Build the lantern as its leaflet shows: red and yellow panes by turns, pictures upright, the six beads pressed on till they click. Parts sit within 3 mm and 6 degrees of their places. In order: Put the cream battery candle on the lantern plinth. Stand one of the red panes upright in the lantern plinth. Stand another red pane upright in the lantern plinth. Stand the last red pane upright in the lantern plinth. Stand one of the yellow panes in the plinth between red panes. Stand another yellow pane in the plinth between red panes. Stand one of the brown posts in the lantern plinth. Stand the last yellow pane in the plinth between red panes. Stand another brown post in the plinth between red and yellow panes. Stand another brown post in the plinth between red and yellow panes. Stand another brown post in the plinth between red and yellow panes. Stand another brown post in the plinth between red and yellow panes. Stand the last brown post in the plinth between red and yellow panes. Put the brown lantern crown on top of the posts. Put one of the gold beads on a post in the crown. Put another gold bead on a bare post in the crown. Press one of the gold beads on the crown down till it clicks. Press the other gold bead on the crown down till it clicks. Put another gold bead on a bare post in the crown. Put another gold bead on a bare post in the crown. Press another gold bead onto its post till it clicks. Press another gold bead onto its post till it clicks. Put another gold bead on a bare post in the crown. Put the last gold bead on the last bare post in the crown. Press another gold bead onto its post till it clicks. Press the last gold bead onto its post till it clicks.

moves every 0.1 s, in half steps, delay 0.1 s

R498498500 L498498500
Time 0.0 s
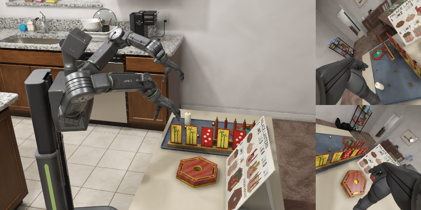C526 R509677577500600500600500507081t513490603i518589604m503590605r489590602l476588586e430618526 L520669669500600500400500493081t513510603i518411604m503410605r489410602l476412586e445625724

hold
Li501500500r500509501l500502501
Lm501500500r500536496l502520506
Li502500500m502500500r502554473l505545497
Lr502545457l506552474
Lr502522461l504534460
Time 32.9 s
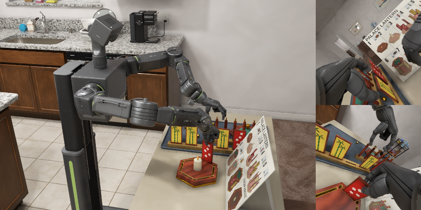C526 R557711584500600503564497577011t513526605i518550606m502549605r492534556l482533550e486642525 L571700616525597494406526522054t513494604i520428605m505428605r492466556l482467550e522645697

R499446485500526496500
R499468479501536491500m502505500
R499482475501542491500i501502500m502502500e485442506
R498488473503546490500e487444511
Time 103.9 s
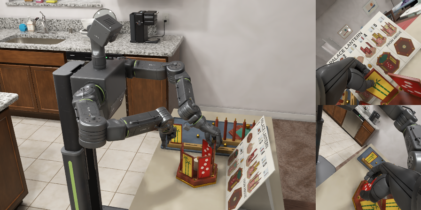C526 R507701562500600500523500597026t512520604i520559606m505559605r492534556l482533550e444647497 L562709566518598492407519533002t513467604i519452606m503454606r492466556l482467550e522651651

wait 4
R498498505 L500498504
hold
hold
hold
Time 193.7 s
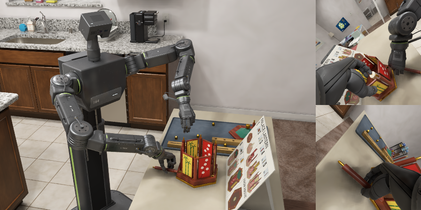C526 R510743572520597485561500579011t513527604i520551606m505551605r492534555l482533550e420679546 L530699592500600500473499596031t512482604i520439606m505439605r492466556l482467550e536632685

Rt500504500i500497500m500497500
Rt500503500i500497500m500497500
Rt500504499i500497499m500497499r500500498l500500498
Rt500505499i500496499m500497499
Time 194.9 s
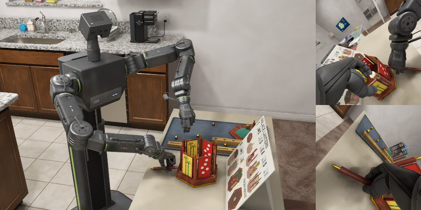C526 R510743572520597485561500579002t513532604i520547605m505547604r492535551l482534546e420679546 L530699592500600500473500596031t512482604i520439606m505439605r492466556l482467550e536632685

Rm500499500
Ri500498499
hold
Rt501501500r500500501
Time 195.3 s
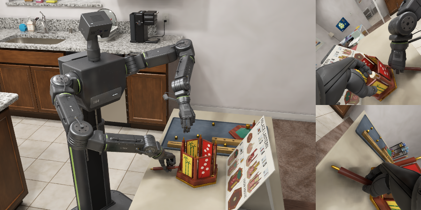C526 R510743572520597485561500579000t512533604i519546605m505546604r492535551l482534546e420679546 L530699592500600500473500596031t512482604i520439606m505439605r492466556l482467550e536632685

Rt501500500l501500501
R497494500t500499500r500499502
R497488500i500500501l500499502
R497484500
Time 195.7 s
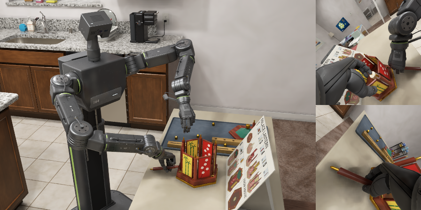C526 R510743572520597485561500579001t513532604i520545605m505546604r492534552l482534547e420679546 L530699592500600500473499596031t512482604i520439606m505439605r492466556l482467550e536632685

R498482503i500502500m500501500r500500501
R498482503
R497484500
R497488500502500501500
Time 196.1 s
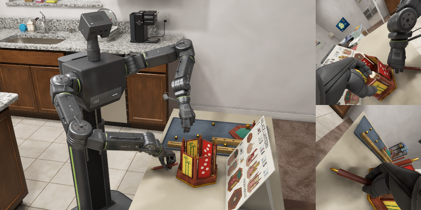C526 R510740572520597485561500579003t513532604i520547605m505547604r492534554l482533548e419677545 L530699592500600500473500596031t512482604i520439606m505439605r492466556l482467550e536632685

Rt500503499i500498500m500499500
Rt500504499r500500499l501501499
Ri500496500m500498500r500500498
Rl500501498
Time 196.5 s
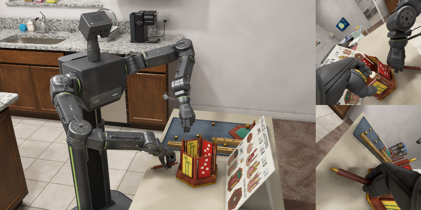C526 R510739572519597485561500579000t513534604i520547605m505546604r492534553l482533548e419677545 L530699592500600500473499596031t512482604i520439606m505439605r492466556l482467550e536632685

Rt501500500l500500499
Ri499498499
Rt501500500m500501500l500500501
R494494501i500499499r500500501
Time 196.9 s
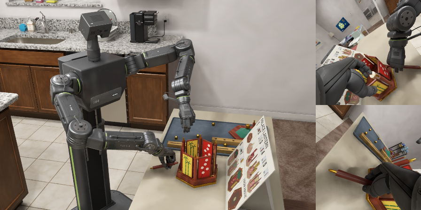C526 R510739572519597485561500579000t513533604i520545605m505545604r492534552l482534547e419677545 L530699592500600500473500596031t512482604i520439606m505439605r492466556l482467550e536632685

R490484503t500500501l500500501
R485472503r500500502
R483464505l500499501
R486452504t500501499
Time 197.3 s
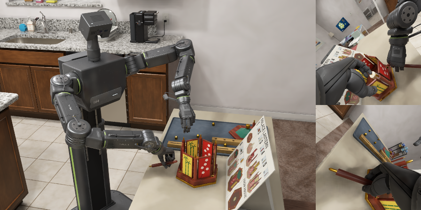C526 R509736572519597485561500579001t513532605i520545605m505546604r492534553l482534548e418676544 L530699592500600500473499596031t512482604i520439606m505439605r492466556l482467550e536632685

R492436504t500501499
R497422500
R497414500e497454488
R498414499504506501500
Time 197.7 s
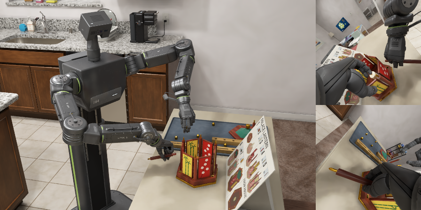C526 R508725573519597485561500579000t513532604i520545605m505546604r492534554l482533548e416671542 L530699592500600500473499596031t512482604i520439606m505439605r492466556l482467550e536632685

R499416492512514501500l501500501
R500428487519522502500r500500501 L496488502
R501444483523530503500 L497468500
R501460480526534503500 L494448498494504498500
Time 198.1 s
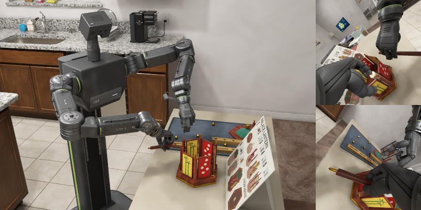C526 R508712571517598490568495573000t513532604i520545605m505546604r492534554l482533549e415664539 L530698592500600500473499596031t512482604i520439606m505439605r492466556l482467550e535632685

R501472480527536501500 L491434495487510494500
R501478480529536502500 L487438494478518493500
R501482480529536502500 L483454492471524492500
R501482480529536502500 L482472491466528491500
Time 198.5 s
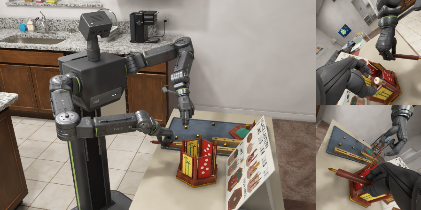C526 R508707568515599503582486556000t513532604i520545605m505546604r492534555l483533549e411664538 L529688591502600492480508598031t512482604i520439606m505439605r492466556l482467550e535630689

R502482478527536501500e482496494 L481484488465528493500e503522528
R500482477527538501500 L483490489463528491500
R499482479527538501500 L483490489463528491500
R499482479527536501500 L483490489463530491500
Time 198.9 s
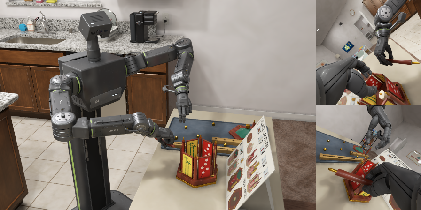C526 R509704564516597518593479530000t513532604i520545605m505546604r492534555l483533549e407663537 L526685587504595468500532595031t512482605i520439606m505439605r492466556l482467550e535635696

R501482480527536501500 L483490489465530493500
R501482480529536502500 L483490489465528493500
R499482482529536502500 L483492489463528491500
R498482480529536502500 L483492489463528491500
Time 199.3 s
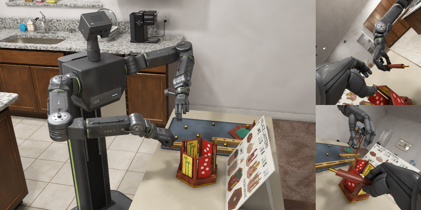C526 R509701561520594529597477509000t513532604i520545605m505546604r492534555l483533549e405663536 L524683585502587451515548586031t512482605i520439606m505439605r492466556l482467550e536638698

R498482480527536501500 L484490488463528491500
R499482479527536501500 L483490486463528491500
R498482480527536501500e485488496 L483492486463528491500
R499482482529536502500 L483492486463528491500
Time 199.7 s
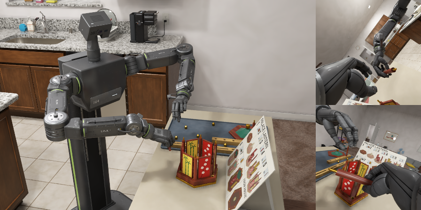C526 R510698558527588540596479481000t513532604i520545605m505546604r492534555l483533549e401662535 L521681582496573431533566568031t512482605i520439606m505439605r492466556l482467550e537642698

R499484482529536502500 L486492486466528491500
R498482480529536502500 L484492488466530491500
R498482480529536502500 L486492486466530491500
R498482483526534503500 L484492488465528493500
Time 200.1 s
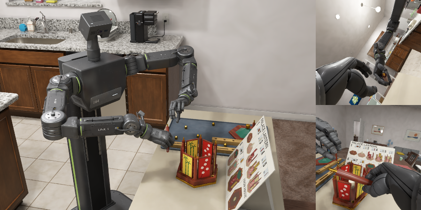C526 R510695555534581547591485461000t513532604i520545605m505546604r492534555l483533549e399661535 L519679579488560421546574549031t512482605i520439606m505439605r492466556l482467550e537644694

R500484484523532503500 L486492489468524492500
R499488489517524501500 L489494491477518494500
R498492493510514500500 L492496497487510497500
L496498499
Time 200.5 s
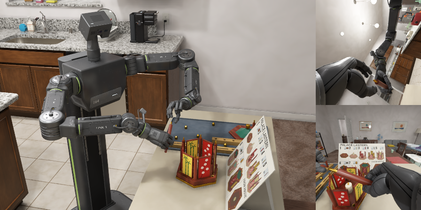C526 R510693552542575551582493444000t513532604i520545605m505546604r492534555l483533549e397661535 L516678577478546414554579528031t512482605i520439606m505439605r492466556l482467550e538647688

hold
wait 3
R498500503
R499500504
hold
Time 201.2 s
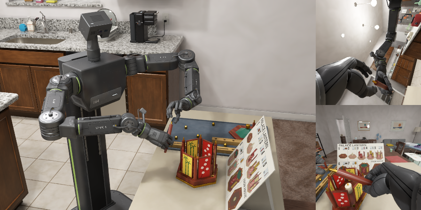C526 R510693552542575551582493443000t513532604i520545605m505546604r492534555l483533549e397661535 L516678577478545414554579528031t512482605i520439606m505439605r492466556l482467550e538647688

hold
hold
L494498488501500498500
L491500475
L487504464503498500500
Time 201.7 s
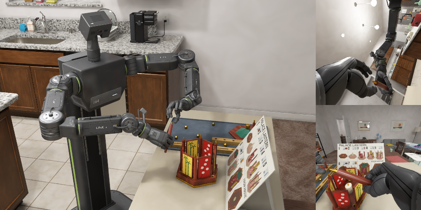C526 R511693552542575551582493443000t513532604i520545605m505546604r492534555l483533549e398661535 L516678576478546414555579528031t512482605i520439606m505439605r492466556l482467550e538647686

L486510463
L489514466
L490514471
L492510481
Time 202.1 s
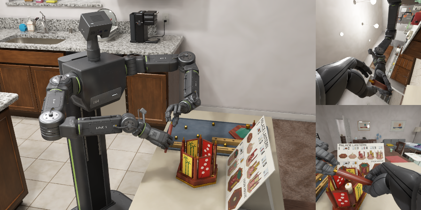C526 R511693552542575551582493443000t513532604i520545605m505546604r492534555l483533549e398661535 L515679570479547414554579529031t512482605i520439606m505439605r492466556l482467550e538649682

hold
hold
hold
Lt501493500i498505500m498506500
Lt501489500i498508501m498509501
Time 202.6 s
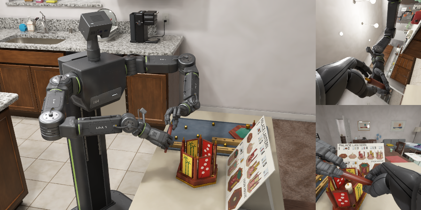C526 R511693552542575551582493443000t513532604i520545605m505546604r492534555l483533549e398661535 L514681567479547414554579529031t512482605i520439606m505439605r492466556l482467550e538650679

Li499508501m498510501
Li499509499m500510499
Li500507499
Li500506499
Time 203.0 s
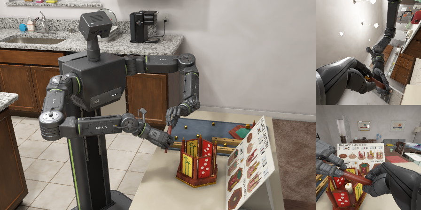C526 R511693552542575551582493443000t513532604i520545605m505546604r492534555l483533549e398661535 L514681567479547414554579529011t513472605i518447606m503450606r492466556l482467550e538650679

Ri500502500m500502500 Lt500497499i500508498
Lt500495499i499509497m500503499
Lt500493498i499510496m499504499
Lt501491498i499509496
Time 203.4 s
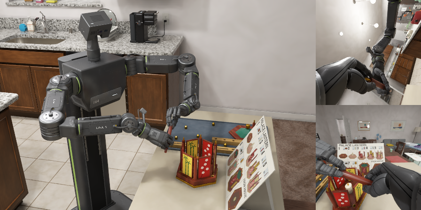C526 R511693552542575551582493443002t513532604i520546605m505547604r492534555l483533549e398661535 L514681567479547414554579529009t513474605i518452606m504453605r492466556l482467550e538650679

Rt500499501i500501501m500500501r500500501l500500501 Lt502488497i499508496
Lt502485496m500502500
Rt500499500
hold
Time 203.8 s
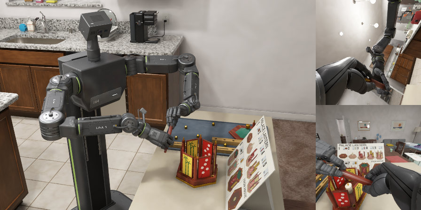C526 R511693552542575551582493443004t512531605i520548606m505548605r492534555l482533550e398661535 L514681567479547414554579529008t512473605i517452605m502454606r492466556l482467550e538650679

Rt500495500i500504500m500505500
Rt500489500i500510500m500510500
Rt500485500i500514500m500514500
Rm500511500
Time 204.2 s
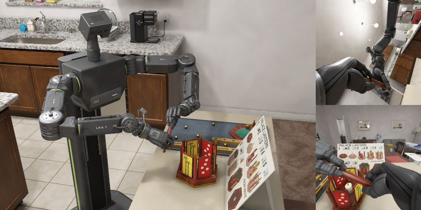C526 R511693552542575551582493443012t512527605i520551606m505552605r492534556l482533550e398661535 L514681567479547414554579529008t512473605i517452605m502453606r492466556l482467550e538650679

hold
hold
hold
hold
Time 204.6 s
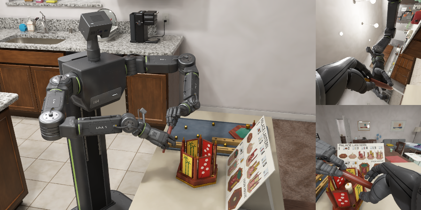C526 R511693552542575551582493443034t512516604i520562606m505563605r492534556l482533550e398661535 L514681567479547414554579529008t512473605i517452605m502453606r492466556l482467550e538650679

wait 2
R492490497
R484476488
R476462476
R466452466
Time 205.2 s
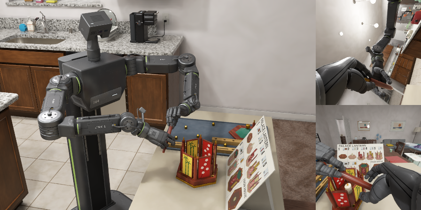C526 R509691551542575551582493443034t512516604i520562606m505563605r492534556l482533550e397660534 L514681567479547414554579529008t512473605i517452605m502453606r492466556l482467550e538650679

R452458452
R431472435497498500500e441486497
R415490430491494505500e429490500
R405500440480488509500e428486501
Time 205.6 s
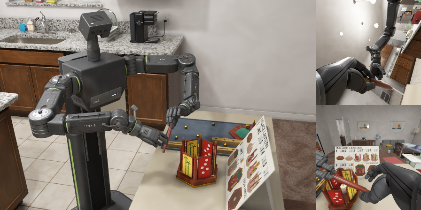C526 R501684542541576551582493444034t512516604i520562606m505563605r492534556l482533550e389657534 L514681567479546414554579529008t512473605i517452605m502453606r492466556l482467550e538650679

R405508458472482516500 L497496500506498499500
R413510475465478518500 L494490498514490501500
R420510485463476521500 L491484495525484504500e499470502
R422512489463476521500 L489482491532478505500
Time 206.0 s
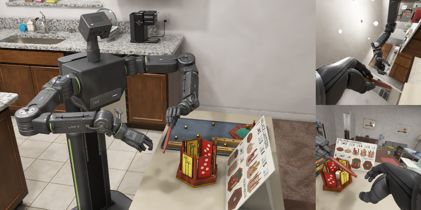C526 R483686533528588539589491455034t512516604i520562606m505563605r492534556l482533550e375654535 L513680567482552417552577537008t512473605i517452605m502453606r492466556l482467550e538648680

R422512492463476521500 L487480490536476506500
R422514492463476521500 L486480489539474505500
R422514492461478520500 L486480489539474505500
R422514492461478520500 L486480489539474505500
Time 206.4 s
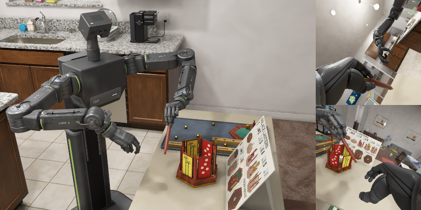C526 R469689531513597521595494470034t512516604i520562606m505563605r492534556l482533550e366652536 L512678565491569429542568560007t512473605i517452605m502453606r492466556l482467550e537642680

R428512491464478520500 L486480489539474505500
R435512492468480518500 L487480487538474507500
R452508496476486514500 L487480487538474507500
R473504499 L486480486536474506500
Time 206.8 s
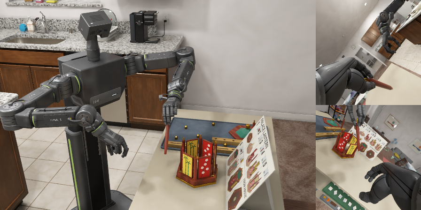C526 R458691529503600504598498481034t512516604i520562606m505563605r492534556l482533550e361652538 L510675563497582443531555578007t512473605i517452605m502453606r492466556l482467550e537640677

L487480487538474504500
R496500502499498502500 L488480486538474504500
L488480486539474505500
L488480486539474505500
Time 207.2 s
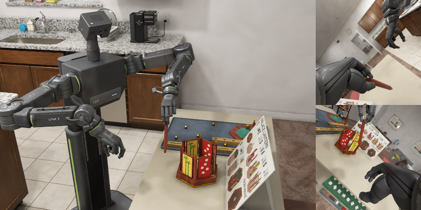C526 R456692528500600500599500483034t512516604i520562606m505563605r492534556l482533550e358652539 L508672560502594466514533593007t512473605i517452605m502453606r492466556l482467550e533630668

L488480486539474505500
L488482486539474505500
R500498503 L490482487536476506500
L490484490532478505500
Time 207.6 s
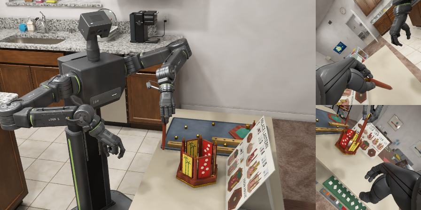C526 R456692528500600500599500483034t512516604i520562606m505563605r492534556l482533550e358652539 L506670558502599489498511599007t512473605i517452605m502453606r492466556l482467550e527623658

L493488492523484503500
L495492496514490501500
hold
hold
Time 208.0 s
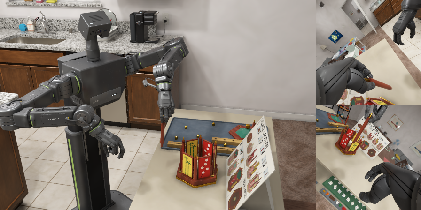C526 R456692528500600500599500483034t512516604i520562606m505563605r492534556l482533550e358652539 L505668557500600500491500600007t512473605i517452605m502453606r492466556l482467550e524621653

L501498506
hold
hold
hold
hold
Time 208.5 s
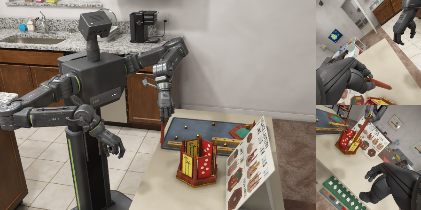C526 R456692528500600500599500483034t512516604i520562606m505563605r492534556l482533550e358652539 L505668557501600500491500600007t512473605i517452605m502453606r492466556l482467550e524621653

L501498506
hold
hold
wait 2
L519498502498496499500
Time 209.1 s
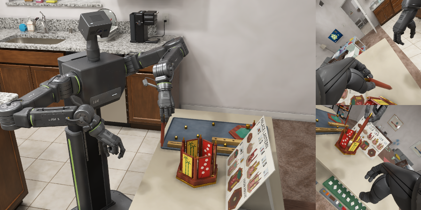C526 R456692528500600500599500483034t512516604i520562606m505563605r492534556l482533550e358652539 L505668557501600500491500600007t512473605i517452605m502453606r492466556l482467550e524621653

L541498499498492499500
L575498498500486497500e505508504
L604498498501482496500e504510501
L622498497501478496500
